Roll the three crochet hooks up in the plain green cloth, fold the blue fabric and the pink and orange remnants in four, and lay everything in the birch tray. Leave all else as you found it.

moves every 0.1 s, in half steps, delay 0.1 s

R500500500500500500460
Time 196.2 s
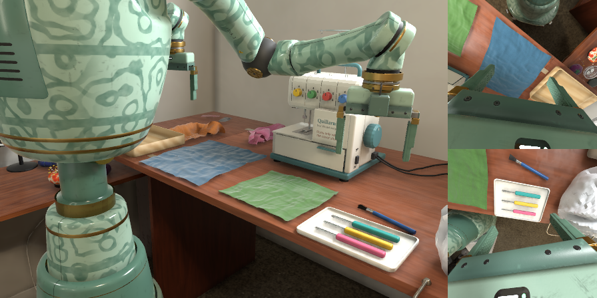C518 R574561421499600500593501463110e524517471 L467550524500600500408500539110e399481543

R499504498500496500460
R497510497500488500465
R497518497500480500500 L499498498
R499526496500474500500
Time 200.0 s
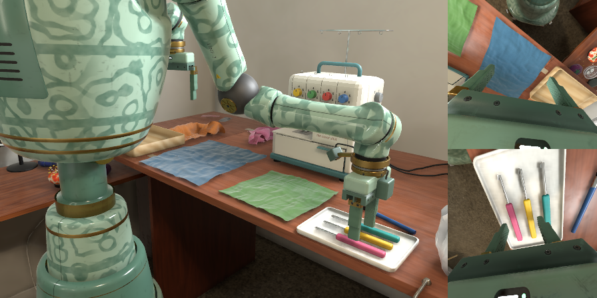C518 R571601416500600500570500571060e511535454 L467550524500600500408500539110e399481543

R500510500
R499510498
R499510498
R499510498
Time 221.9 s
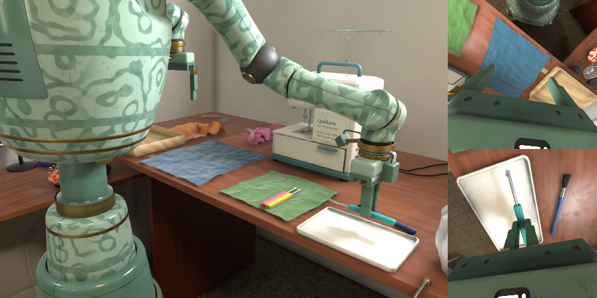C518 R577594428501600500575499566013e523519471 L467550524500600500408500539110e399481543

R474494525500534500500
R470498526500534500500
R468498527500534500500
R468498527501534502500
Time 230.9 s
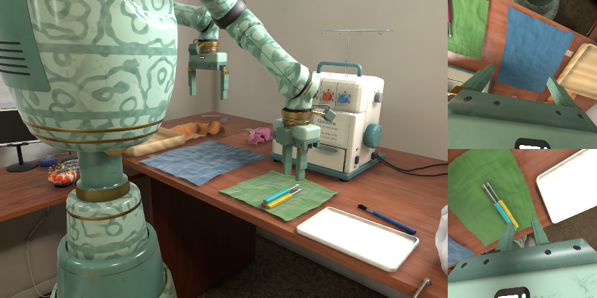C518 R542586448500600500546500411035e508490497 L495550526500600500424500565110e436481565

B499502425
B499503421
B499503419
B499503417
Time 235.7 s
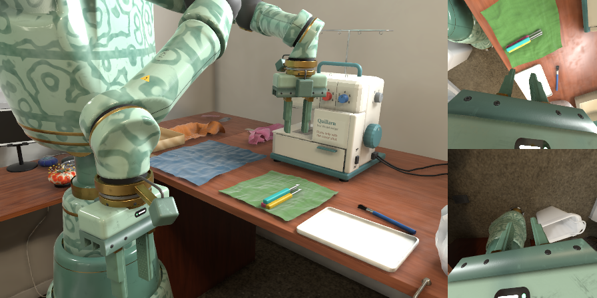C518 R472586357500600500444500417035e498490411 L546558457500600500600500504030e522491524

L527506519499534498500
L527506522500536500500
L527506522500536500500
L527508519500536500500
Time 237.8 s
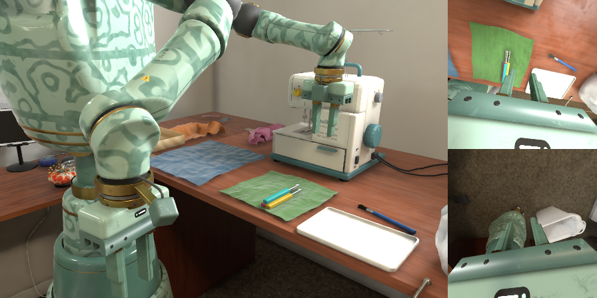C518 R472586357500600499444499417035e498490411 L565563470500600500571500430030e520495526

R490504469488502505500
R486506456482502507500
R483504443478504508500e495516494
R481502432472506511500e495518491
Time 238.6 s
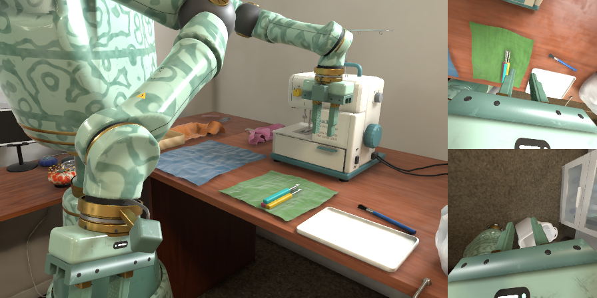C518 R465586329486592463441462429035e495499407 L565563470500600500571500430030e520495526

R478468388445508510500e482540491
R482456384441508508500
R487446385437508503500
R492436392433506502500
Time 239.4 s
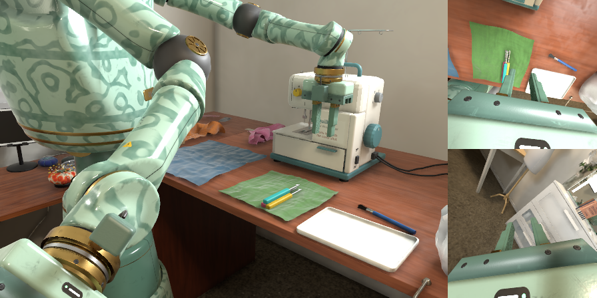C518 R462562285478525406438422494035e483518402 L565563470500600500571500430030e520495526

R525408465427486488500e451550489
R531412484427480488500
R532420504429476487500
R534428521432474497500
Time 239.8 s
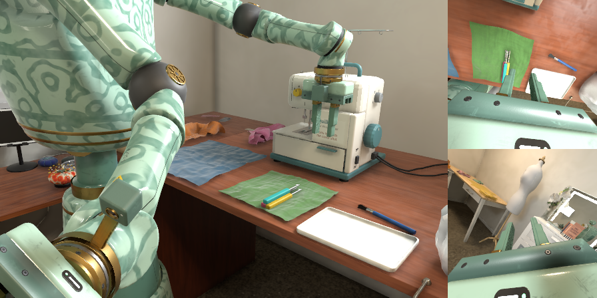C518 R467545280487482402432430522035e476525400 L565563470500600500571500430030e520495526

R529426522435484544500
R527428514435508605500
R528438505431530638500e436532444
R534458506426540642500e435528442
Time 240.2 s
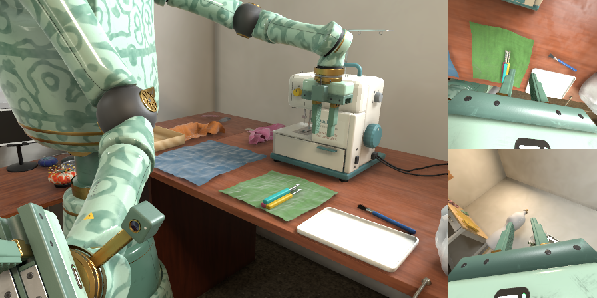C518 R474529283519438424479422559035e461535391 L565563470500600500571500430030e520495526

R539478512423540634500e439520447
R540500516416536624500e439514447
R537532519414524612500e428512440
R523570517434498585500e411508436
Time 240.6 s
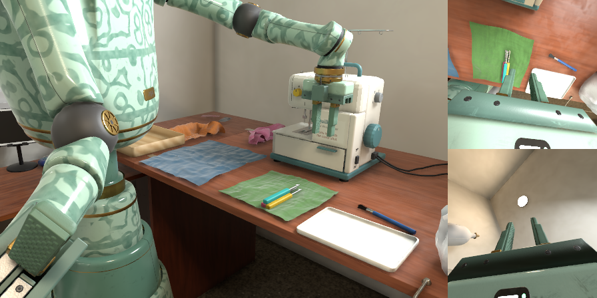C518 R482529286564439453548484586035e448539380 L565563471500600500571500430030e520495526

R500594516467478557500e407502437
R480598514493472538500e412496446
R467592517502474530500e420490452
R457586518503478529500e428484456
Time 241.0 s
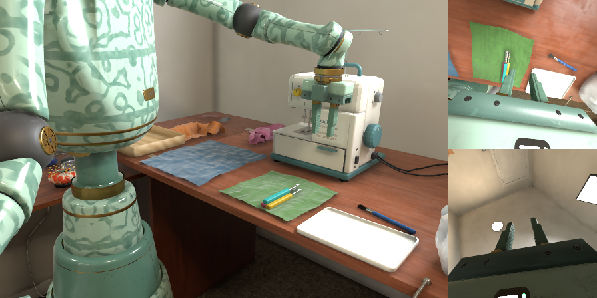C518 R479549289587459474533509594035e429538368 L565563470500600500571500430030e520495526

R452576517505480527500e436480462
R449566517506484526500e445482466
R448558516505486525500e453480472
R449548514504488520500e460482474
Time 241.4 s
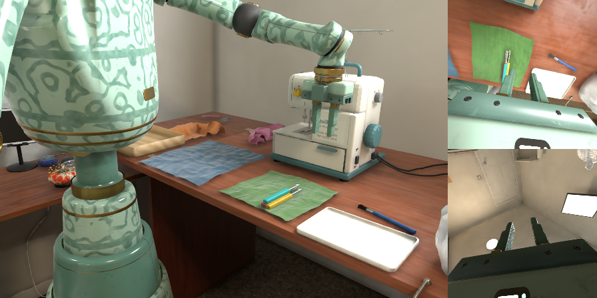C518 R468563293596477484519510598035e417534360 L565563470500600500571500430030e520495526

R455538512504490517500e468484478
R461528510503494513500e476486484
R470520507502496512500
R478512505501496507500
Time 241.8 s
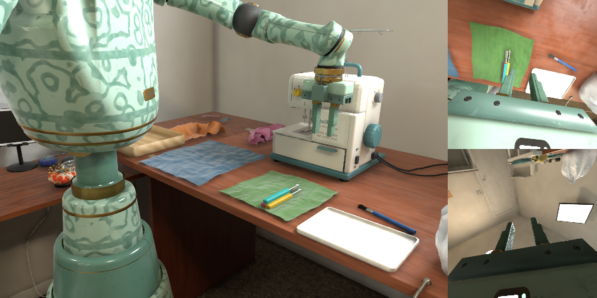C518 R459570295599488489512510599035e411531357 L565563470500600500571500430030e520495526

R488504502
R497502500
hold
hold
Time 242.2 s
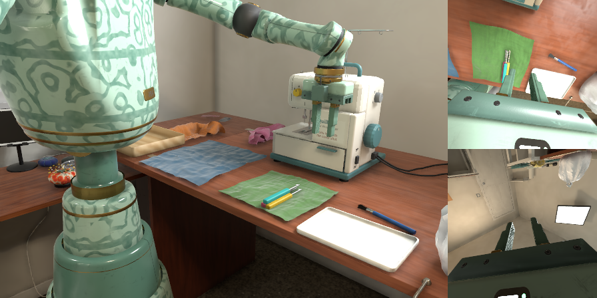C518 R458571296599489490511510599035e411530355 L565563470500600500571500430030e520495526

hold
R503498503
R512502508500496503500
R526506515500492503500
R542508525497488503500
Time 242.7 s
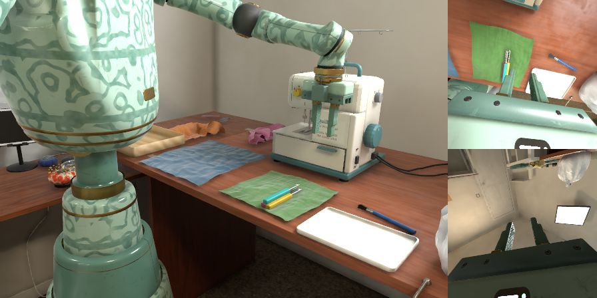C518 R460571297599490492509510599035e412531356 L565563470500600500571500430030e520495526

R558510537494482502500
R571512547493478504500
R583512558491472505500e531506505
R595510571488468505500e534506506
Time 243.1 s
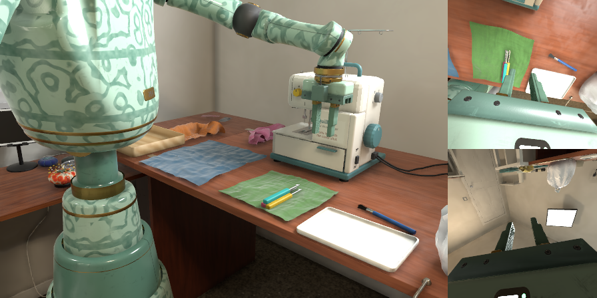C518 R474574305599492506495514599035e418532357 L565563470500600500571500430030e520495526

R605508584487462503500e543506508
R614504597484458503500e552506508
R619500609480454501500e557504512
R621494623476450499500e563502512
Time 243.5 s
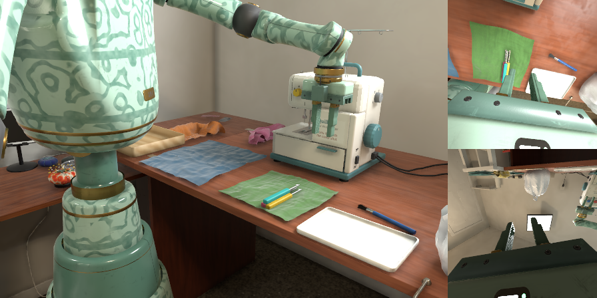C518 R497575324594496535467524591035e429534359 L565563470500600500571500430030e520495526

R618488636473448496500e567500514
R613480645468444493500e570494517
R607474656464440489500e575490517
R596470660461440486500e574488519
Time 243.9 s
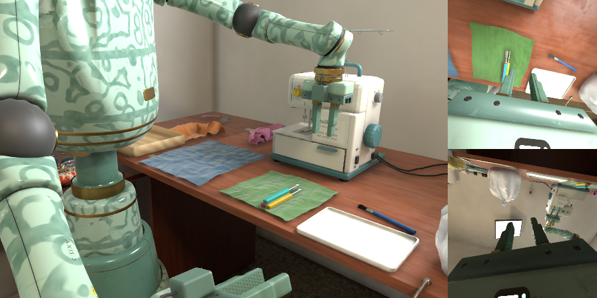C518 R523572353573504569437543564035e444533362 L565563470500600500571500430030e520495526

R583468663459438483500e575484520
R569464664455436478500e576478522
R555462663454436474500e575474523
R539464656454436471500e570470524
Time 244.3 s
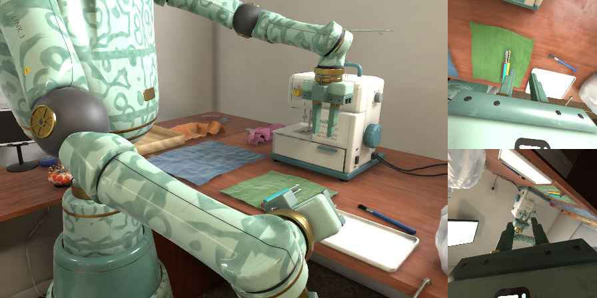C518 R540565388537521590426566515035e460529367 L565563470500600500571500430030e520495526

R526468651453436469500e570466527
R515472637450436466500e566462525
R503478624452436465500e563460525
R493484609453438464500e558458524
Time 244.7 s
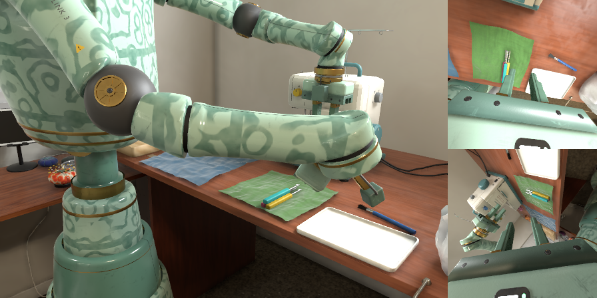C518 R545559420502549587451576458035e474521373 L565563470500600500571500430030e520495526

R488490594453440464500e553456526
R484494577455442465500e549456524 L497498500
R482500560456444467500e544458521
R482504547460446468500e539458522
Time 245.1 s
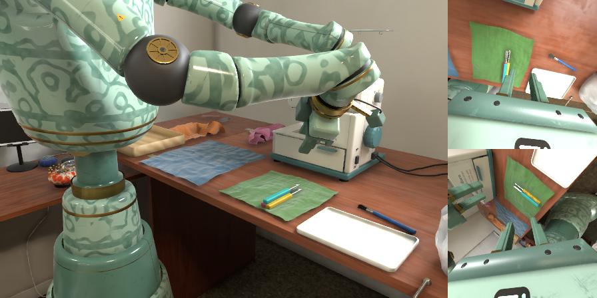C518 R542557439485577562498562422035e484512378 L565563470500600500571500430030e520495526

R484508534461448470500e534458521
R484510521464452473500e530460519
R486510512466458476500e526464515
R490510503468462478500e522466513
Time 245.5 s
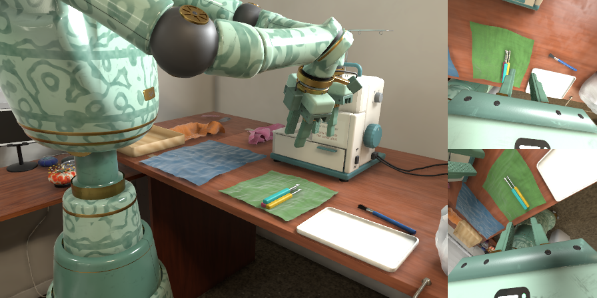C518 R539559445487594532540534415035e491503382 L565563470500600500571500430030e520495526

R492510499470466481500e519470513
R493508495474470485500e516472513
R495506494480474488500e513476510
R498504494484480490500e511480507
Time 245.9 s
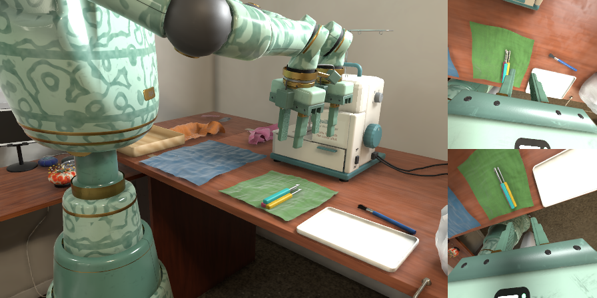C518 R537562445495599509563510423035e494497384 L565563470500600500571500430030e520495526

R499504493486484493500
R498502494490490495500
hold
R499500498499498498500
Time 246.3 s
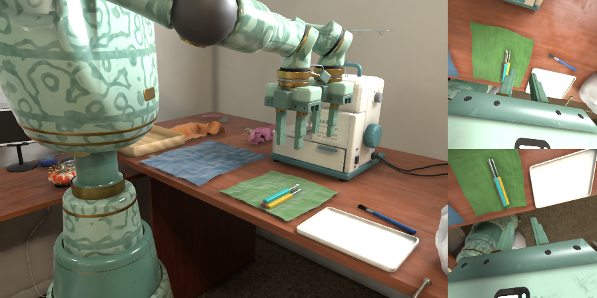C518 R537563444500600500571500430035e495496385 L565563470500600500571500430030e520495526

hold
hold
hold
R500500500 L500502500
R500510500e503506500 L500510500e497518500
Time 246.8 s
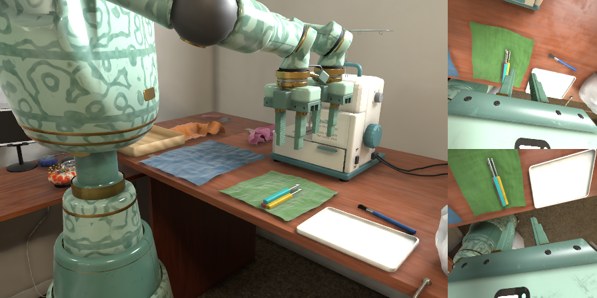C518 R537563444500600500572500430035e495496385 L565563470500600500571500430030e520495526

R500524500e504522499 L499524498e498538501
R500538500e506540498 L500540500e500552503
R500550500e506550498 L500550500e501558502
R497554500e506550498 L498552501e503558503
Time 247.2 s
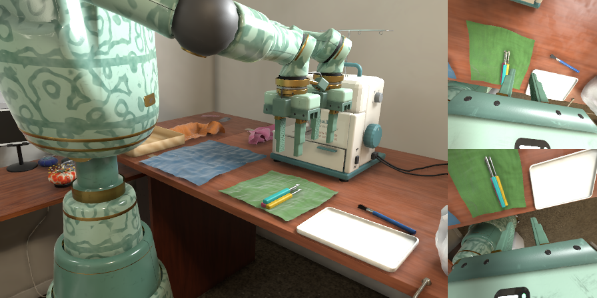C518 R537569444500600500572500430035e496503384 L565569470499600500571500430030e520505526

R497546500e507546496 L498546501e504552505
R500538500500500500500e509542495 L500540500e505546506
R500540500e509544495 L499542498e507548505
R500542500e509544495 L500540500e507548505
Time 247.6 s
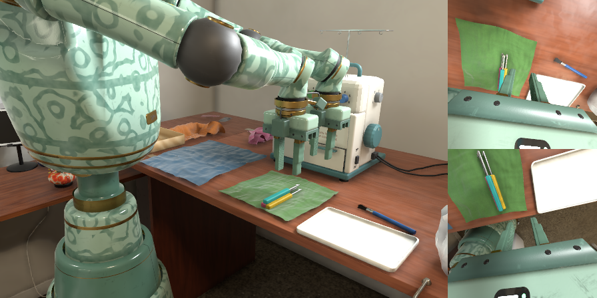C518 R537579444500600500572500430035e498513383 L565580470500600500571500430030e521516527

R500540500e509542495 L498540501e507548505
R498538501e510540494 L498536501e507546505
R497536500e512538492 L498536501e508546506
R500532500e512536492 L500534500e509544508
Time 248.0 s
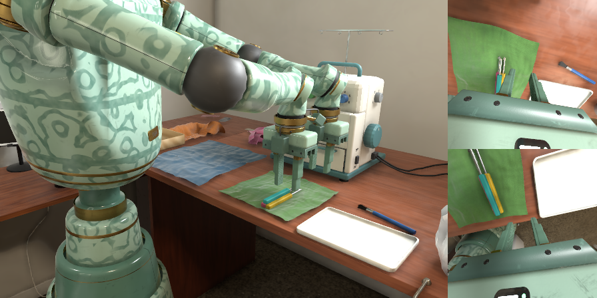C518 R537588444500600500572500430035e500522382 L565588470500600500571500430030e522527529

R500526500e513532491 L499524498e512538508
Re510516494 L499510498e508522506
L500500500
hold
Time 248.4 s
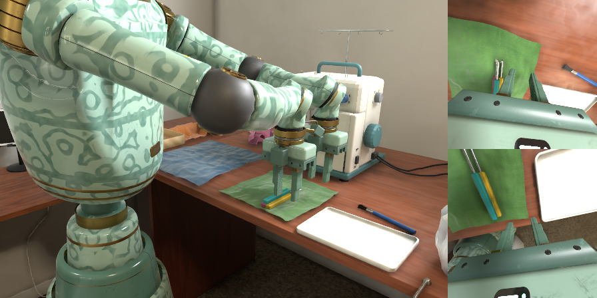C518 R537593444500600500572500430035e502526381 L565593470500600500571500430030e524532530

hold
hold
R503510503500500500497 L502510499
R504518507 L502518499
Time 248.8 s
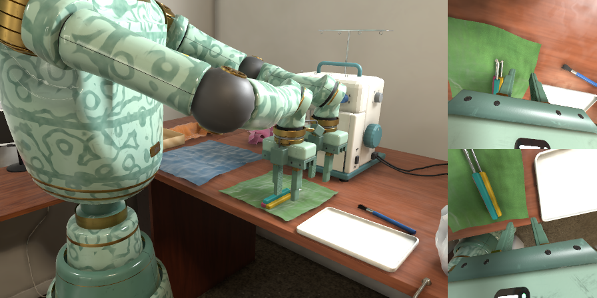C518 R537593444500600500572500430035e502526381 L565593470500600500571500430030e524532530

R505528512 L503526497
R506534513 L506532495500500497500
R507538515 L506536495
R506538513 L507534496
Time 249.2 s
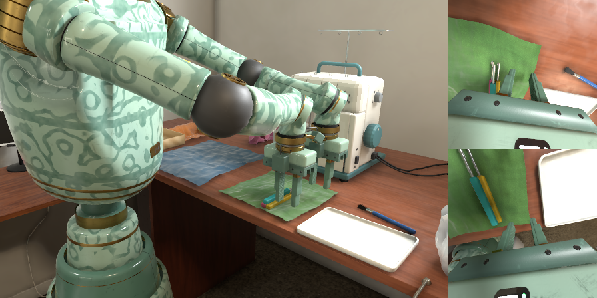C518 R539599446500600500571500430032e501530386 L566599469500600500571500430030e523535527

R506530510500500500497 L505526496
R504520507 L502518496
R501508504 L500510500
L500502500
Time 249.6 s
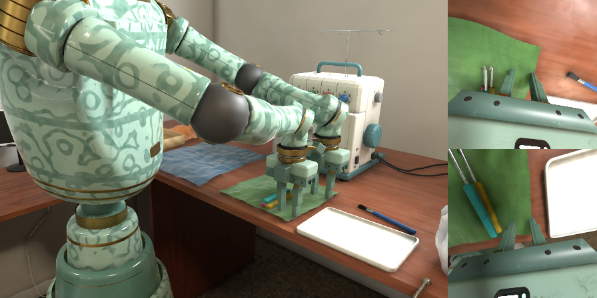C518 R540605448499600500571500430029e500533390 L567604469500600500571500430030e522537524

hold
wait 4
R500500500
R500502500 L498502501
R498504501 L498504501
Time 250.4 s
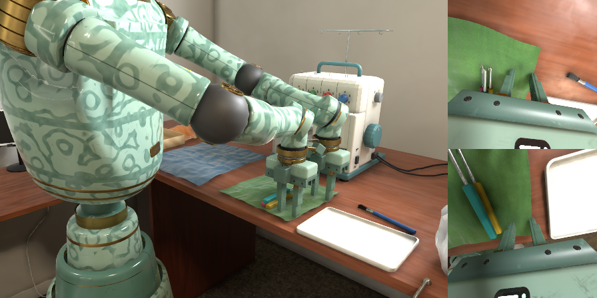C518 R540605448500600500571500430029e500533390 L567604469501600500571500430030e522537524

R497506500 L500506500
R499506498 L499506498
R499506498 L499506498
R500506500
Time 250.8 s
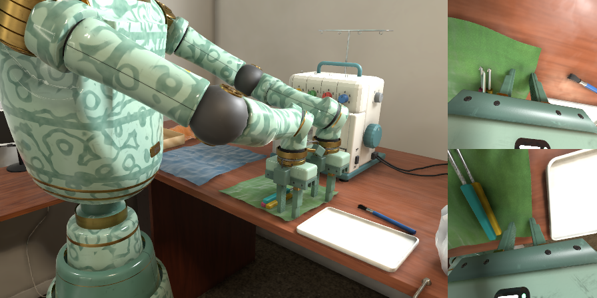C518 R540606448500600500572500430029e500533390 L567605469501600500571499430030e522537524

R500506500 L498506501
hold
hold
hold
hold
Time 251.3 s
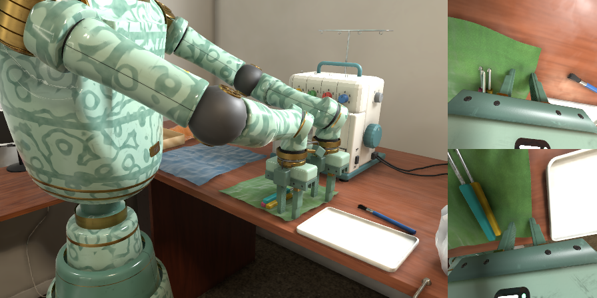C518 R540606448499600500572501430029e500533390 L567605469501600500571499430030e522537524

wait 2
R500506500499502498496 L498504501501500502496
R500504500
R500504500499500498496 L500506500501500502496
L500506500500500500496
